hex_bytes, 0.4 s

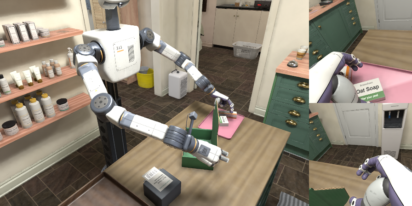R 230 632 665, 44 71 55, 78 0 -63, 46, tips 14 16 124, 24 78 125, 6 77 125, -10 40 66, -22 39 59. L 398 738 1132, 10 92 -37, -99 8 -7, 80, tips 15 1 124, 24 -94 126, 7 -94 125, -10 -40 66, -21 -39 60. Base. Camera 820, -2 50 86, 100 4 0

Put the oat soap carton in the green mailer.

8008008008008008008468008008008008008008008008008008008008008008007D07FE8A47C278B87A3888017AB7F880182C7FD801841801800800800800800800800800800
